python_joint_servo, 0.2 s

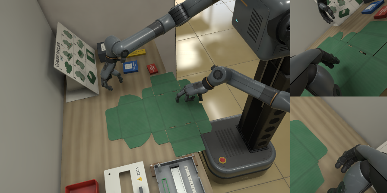R joints 50 22 -37 54 46 -65 13, 708 -153 901, -26 3 -96, 93 26 -25, 48, tips 17 15 124, 26 79 124, 6 79 124, -13 41 67. L joints -15 23 -60 114 -39 -58 60, 352 2 837, 15 -4 -99, -97 18 -15, 96, tips 17 13 122, 29 -106 123, 6 -107 125, -13 -40 67. Torso joints 751. Base. Camera 607 726 1776, -3 -65 -76, -98 19 -12
right.servo_j([0.878, 0.390, -0.645, 0.944, 0.811, -1.130, 0.226])
right.gripper.move(0.048)
right.move_thumb(0.017, 0.015, 0.124)
right.move_index(0.026, 0.079, 0.124)
right.move_middle(0.006, 0.079, 0.124)
right.move_ring(-0.013, 0.041, 0.067)
left.servo_j([-0.259, 0.394, -1.045, 1.983, -0.685, -1.015, 1.048])
left.gripper.move(0.096)
left.move_thumb(0.017, 0.013, 0.122)
left.move_index(0.029, -0.106, 0.123)
left.move_middle(0.006, -0.107, 0.125)
left.move_ring(-0.013, -0.040, 0.067)
torso.move(0.751)
base.move(0.000, 0.000, 0.000)

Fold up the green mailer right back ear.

right.servo_j([0.880, 0.388, -0.646, 0.940, 0.812, -1.128, 0.225])
right.move_thumb(0.017, 0.014, 0.124)
right.move_index(0.027, 0.079, 0.125)
left.servo_j([-0.216, 0.402, -0.989, 2.012, -0.543, -1.065, 0.964])
left.move_ring(-0.013, -0.041, 0.067)
